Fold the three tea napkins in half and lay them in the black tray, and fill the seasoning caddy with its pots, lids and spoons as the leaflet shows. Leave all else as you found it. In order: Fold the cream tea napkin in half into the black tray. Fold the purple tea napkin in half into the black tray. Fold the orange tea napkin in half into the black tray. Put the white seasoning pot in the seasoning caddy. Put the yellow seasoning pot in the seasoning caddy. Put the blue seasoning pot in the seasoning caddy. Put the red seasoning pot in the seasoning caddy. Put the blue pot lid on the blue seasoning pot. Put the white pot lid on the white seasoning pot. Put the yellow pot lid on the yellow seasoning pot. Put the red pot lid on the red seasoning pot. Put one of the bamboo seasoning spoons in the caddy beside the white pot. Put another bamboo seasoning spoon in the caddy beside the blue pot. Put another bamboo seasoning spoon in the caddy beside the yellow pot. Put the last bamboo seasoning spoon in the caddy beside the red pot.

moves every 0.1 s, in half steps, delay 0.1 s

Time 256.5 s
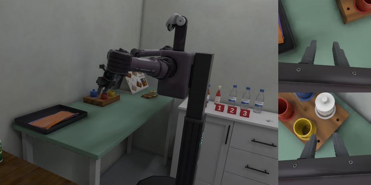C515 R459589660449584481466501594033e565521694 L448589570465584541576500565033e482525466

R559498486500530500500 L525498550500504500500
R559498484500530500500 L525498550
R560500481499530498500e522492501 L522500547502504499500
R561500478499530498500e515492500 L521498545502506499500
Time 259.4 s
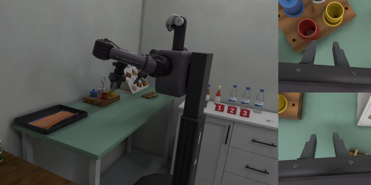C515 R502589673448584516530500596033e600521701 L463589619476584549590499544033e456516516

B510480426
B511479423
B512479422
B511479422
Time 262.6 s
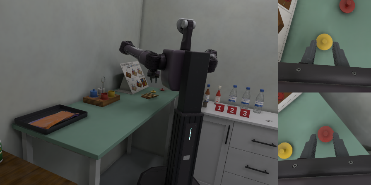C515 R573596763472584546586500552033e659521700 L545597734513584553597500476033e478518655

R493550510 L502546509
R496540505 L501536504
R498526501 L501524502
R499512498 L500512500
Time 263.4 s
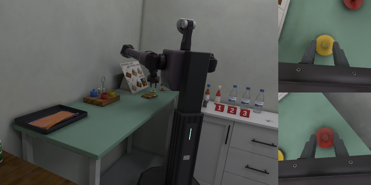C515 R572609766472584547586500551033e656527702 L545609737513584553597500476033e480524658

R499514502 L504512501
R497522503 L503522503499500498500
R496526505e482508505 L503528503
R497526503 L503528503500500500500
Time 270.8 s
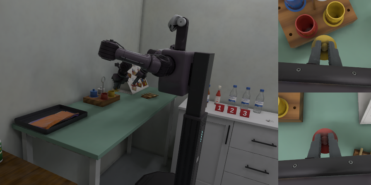C515 R497590668449584519534500594014e582516707 L465590616468584544581500559014e464516518

B495507539
B496505530
B498503519
B499502508
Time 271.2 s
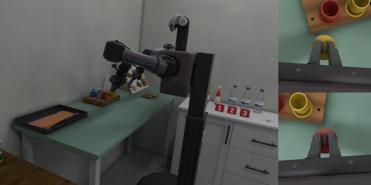C515 R486590652447584512521500598014e566516702 L462590597463584539572500569014e473517500

hold
hold
hold
hold
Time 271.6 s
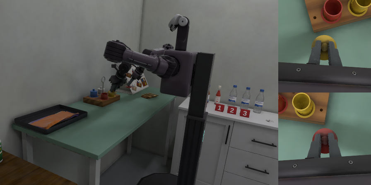C515 R486590651447584511521500598014e565516702 L462590596462584539572500570014e474516498

hold
R503498503 L503498503
R507498506 L504500509500498500500
R509498509 L505500515
R511498515 L505500522500498500500
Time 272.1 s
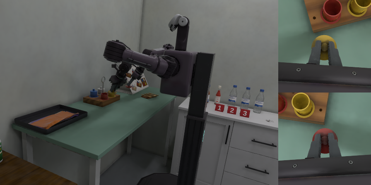C515 R486590652447584511521500598014e566517702 L462590597462584539571500570014e473516499

R513500518 L508500527500496500500
R514500522 L508500532501496502500
R518498525 L507500536501496502500
R519498527 L508500538500494500500
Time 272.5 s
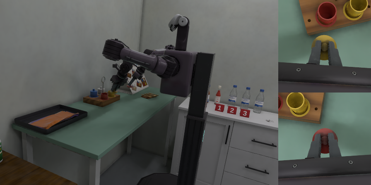C515 R489590656447584511521500598014e572519704 L463591603461584538570500572014e471515507

R520498530 L510502546500494500500
R522498534 L509502551500494500500
R522498534500502500500 L511502550500492500500
R521498532 L510502548501492502500e498494569
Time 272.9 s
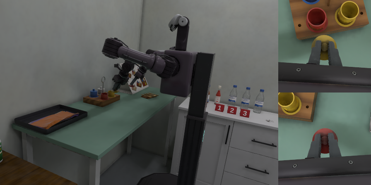C515 R493590663447584511521500598014e582522706 L464591613460584536566500575014e468514521

R519498529 L508502542501494502500e502492558
R518498525 L507500536500496500500
R514498522 L508500532502496499500
R513498518 L507500530503496501500
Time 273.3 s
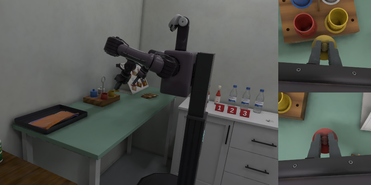C515 R497590670447584512522500598014e592525706 L466592623458584534563500578014e468512535

R512498517 L506500528501496502500
R512498517 L506500524500496500500
R510498513 L506500519
R508498507 L504500514500498500500
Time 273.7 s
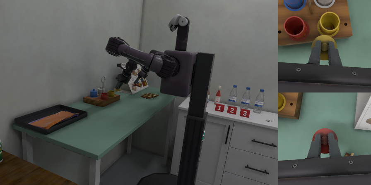C515 R499590675447584512522500598014e598528706 L467593630456584533560500580014e469513543

R506498504 L501498508
R503498503 L502498504
hold
hold
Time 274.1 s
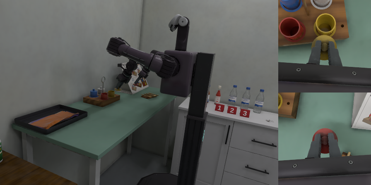C515 R500590676447584512522500598014e601529705 L467593633456584532559500580014e470513546

hold
L501498497
hold
hold
L501500497
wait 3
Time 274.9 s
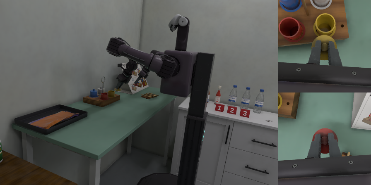C515 R500590677447584512522500598014e601529705 L467593633456584532559500580014e470513546

L496498500
L491498504500498500500
L486498508
L481498511
L478500514
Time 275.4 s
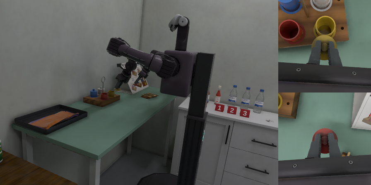C515 R500590677447584512522500598014e601529705 L465593634456584532559500581014e470513547

L474500516
L474502516
L474504516
L478504514
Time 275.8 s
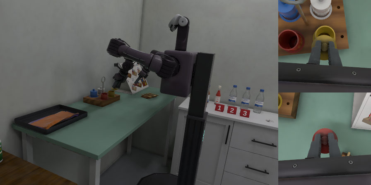C515 R500590677447584512522500598014e601529705 L460594638456584532559500581014e470514548

L482504513
L486506508
L489510505
L493512503
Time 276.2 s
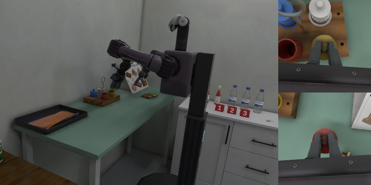C515 R500590677447584512522500598014e601529705 L455595642456584532559500581014e470516550

L495510502
hold
hold
L501498497
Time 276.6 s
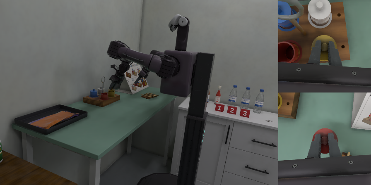C515 R500590677447584512522500598014e601529705 L454598643456584532559500581014e470517551

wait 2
L501500497
L502502499
L504502498
L503502497
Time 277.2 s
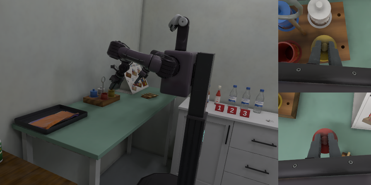C515 R500590677447584512522500598014e601529705 L454598643456584532559500581014e470518551

L500504496
L500504496
L501504497
hold
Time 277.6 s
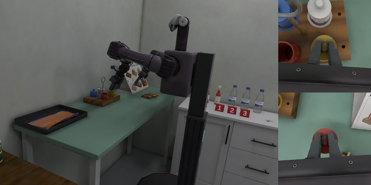C515 R500590677447584512522500598014e601529705 L454599643456584532559500581014e470518551

L501502497
L501504497
L501504497
L503502497
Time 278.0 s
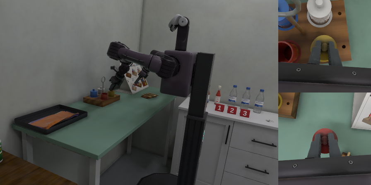C515 R500590677447584512522500598014e601529705 L454600643456584532559500581014e470519551

L503504497
L503506497
hold
L501498497500500500500
hold
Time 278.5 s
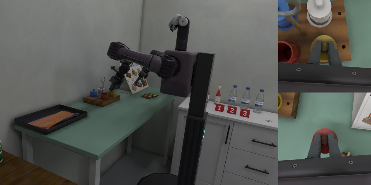C515 R500590677447584512522500598014e601529705 L454600643456584532559500581014e470519551

hold
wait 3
L501498497500500500516
L503500497
hold
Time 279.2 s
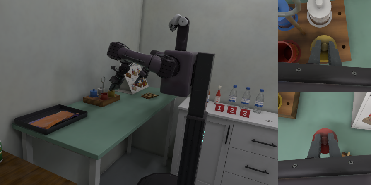C515 R500590677447584512522500598014e601529705 L454600643456584532559500581014e470519551

hold
hold
hold
hold
